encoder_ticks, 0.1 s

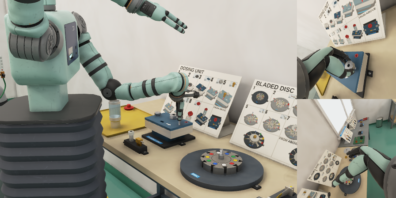R joints -10 147 37 137 -122 49 -5, 405 -147 546, 61 66 -43, 57 -75 -33, 81, tips 13 -10 103, 18 89 104, 3 90 105. L joints 28 -2 -11 80 26 -147 153, 461 205 124, 0 0 -100, -7 -100 0, 22, tips 13 -22 104, 21 -57 105, 5 -57 105. Torso joints 435. Base. Camera 325 -1212 610, 0 96 -27, 100 -1 -2
1931,3717,2468,3608,661,2609,1995,81,13,-10,103,18,89,104,3,90,105,2362,2020,1917,2959,2345,372,3788,22,13,-22,104,21,-57,105,5,-57,105,435,0,0,2048

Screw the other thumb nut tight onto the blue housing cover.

1930,3717,2468,3608,661,2608,1995,81,13,-10,103,18,89,104,3,90,105,2362,2021,1917,2958,2345,372,3788,8,15,-40,98,19,-47,102,5,-48,103,435,0,0,2048
